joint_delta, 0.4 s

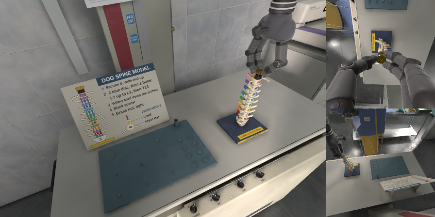R joints 143 52 -126 125 -81 30 161, 586 -334 308, -1 -1 -100, 99 -10 -1, 14, tips 0 -20 176, 15 16 177, -15 15 177. Torso joints 654. Base. Camera 264 183 616, 69 -27 -67, -44 -89 -9

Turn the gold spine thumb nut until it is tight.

R511495485500511502497501t500499500i500501500m500501500 B500500500
